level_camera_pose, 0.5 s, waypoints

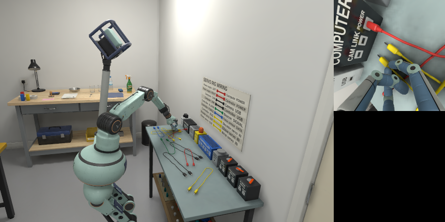R 118 780 1802, 54 84 8, -82 55 -15, 15, tips 0 28 102, 9 2 144, -9 1 144. Base. Camera 795, 1 32 95, 100 -3 0
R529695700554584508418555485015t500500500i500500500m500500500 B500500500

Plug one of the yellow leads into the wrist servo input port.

R529695700554584508418555485014t500500499i485496490m516496489
